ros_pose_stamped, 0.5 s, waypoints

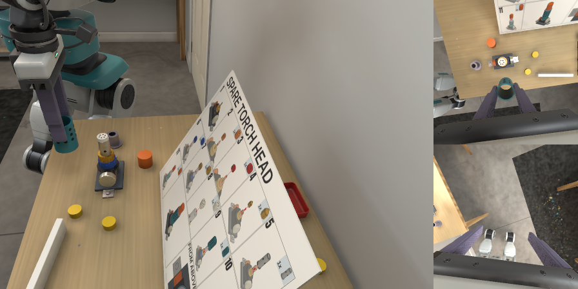R 439 -30 279, 0 0 -100, 0 -100 0, 128. L 474 394 147, 0 0 -100, 88 48 0, 45. Base. Camera 880 829 547, -75 -21 -63, -32 95 6
right_pose: {position: {x: 0.4390, y: -0.0297, z: 0.2788}, orientation: {x: -1.000, y: 0.000, z: 0.001, w: 0.001}}
right_gripper: {position: 0.1280}
left_pose: {position: {x: 0.4736, y: 0.3937, z: 0.1467}, orientation: {x: 0.510, y: 0.860, z: 0.000, w: 0.002}}
left_gripper: {position: 0.0448}
base: {forward: 0.0000, left: 0.0000, turn_left: 0.000}

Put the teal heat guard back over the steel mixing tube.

right_pose: {position: {x: 0.4390, y: -0.0297, z: 0.2788}, orientation: {x: -1.000, y: 0.000, z: 0.000, w: 0.000}}
left_pose: {position: {x: 0.4418, y: 0.4512, z: 0.2144}, orientation: {x: 0.510, y: 0.860, z: -0.001, w: -0.001}}
left_gripper: {position: 0.0348}
base: {forward: 0.0000, left: -0.0001, turn_left: 0.000}
